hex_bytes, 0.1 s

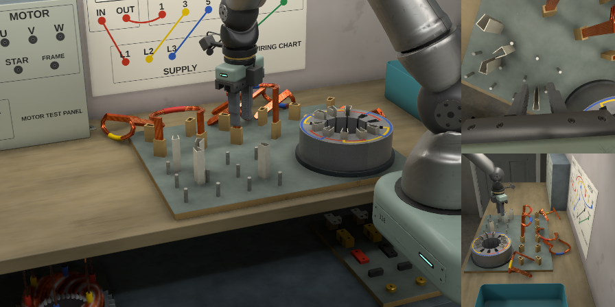R 11 598 1472, 1 100 0, 57 0 82, 31. Base. Camera 1532, -1 42 91, 100 2 0

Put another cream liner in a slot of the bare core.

8C0752834812811713B75800800800
